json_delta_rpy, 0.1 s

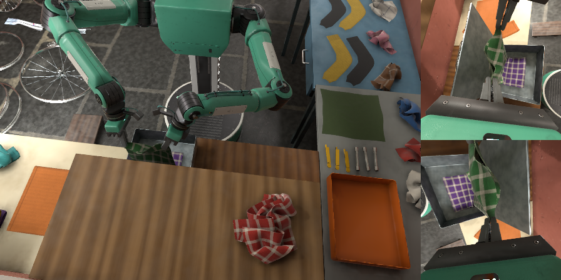R 709 -171 318, 34 7 -94, 94 -1 34, 3. L 707 -16 330, 30 -45 -84, -94 0 -34, 3. Base. Camera 1160 219 1277, -46 -7 -88, -13 99 -1

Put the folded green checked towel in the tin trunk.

{"right": {"position": {"x": 0.6, "y": 0.0, "z": -10.9}, "grip": 0.01}, "left": {"position": {"x": 1.8, "y": 0.3, "z": -10.1}}}
